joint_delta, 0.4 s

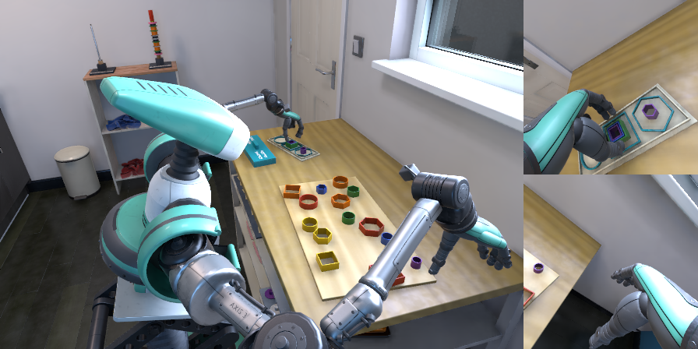R joints 122 71 -81 98 -99 79 -152, 591 -349 194, 0 0 -100, 100 -1 0, 96, tips 15 -12 123, 21 106 124, 4 106 125, -13 107 122, -28 104 102. L joints 118 81 -98 70 88 -57 6, 582 612 62, 0 -2 -100, -96 -29 0, 46, tips 15 -16 125, 23 -77 126, 6 -77 125, -10 -40 66, -21 -39 60. Torso joints 131. Base. Camera 115 -746 696, 20 84 -50, 97 -25 -5

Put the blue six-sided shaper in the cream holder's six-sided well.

L497538528696422461636496t500497500i500501499m500501500r499500500l500500500 B500500500
